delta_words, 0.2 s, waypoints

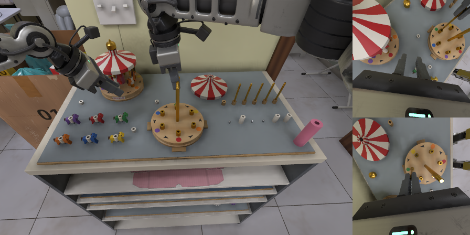R -1 295 393, 17 99 1, 4 0 -100, 5. L -175 319 400, 48 82 31, 54 0 -84, 26. Base. Head -2 48. Camera 430, 0 74 67, 100 0 0

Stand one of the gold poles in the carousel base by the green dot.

R down 6 close 4 L right 0 tipaway 0 B500501500 E499500
